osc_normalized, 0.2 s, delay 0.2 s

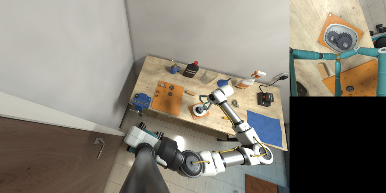R 532 -309 125, 0 0 -100, -68 73 0, 12, tips 0 -10 167, 12 7 168, -11 7 167. Base. Camera 26 16 1096, 32 17 -93, 46 -89 -1

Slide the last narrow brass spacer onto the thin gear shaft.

[0.002, -0.020, -0.035, -0.003, -0.001, 0.005, 1.00, 0.000, 0.000, 0.000, 0.000, 0.000, 0.000, 0.000, 0.000, 0.000, 0.000, 0.000, 0.000]
